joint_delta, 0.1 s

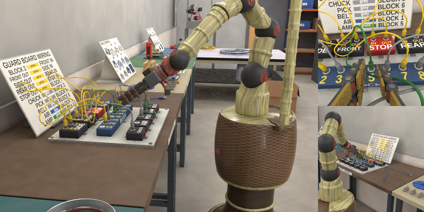R joints -22 -18 62 86 -83 32 112, 671 100 965, 76 -26 -60, -35 -93 -4, 24. Torso joints 91. Base. Camera 851 1497 1322, -22 -94 -27, -97 23 1

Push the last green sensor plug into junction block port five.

R497537386537651519349500
